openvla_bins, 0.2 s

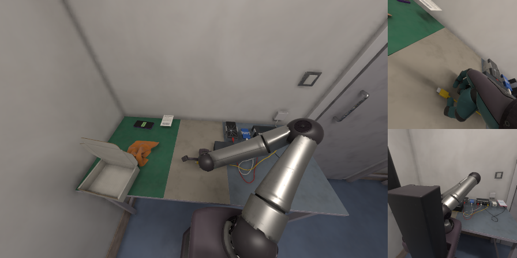R 45 197 788, -3 67 74, 8 -74 67, 15, tips 17 26 107, 17 68 108, 6 44 74, -10 40 66, -21 39 59. Base. Camera 728, 0 -68 -73

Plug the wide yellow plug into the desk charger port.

128 128 128 128 128 128 40 128 128 128 128 128 128 128 128 128 128 128 128 128 128 128 128 128 128
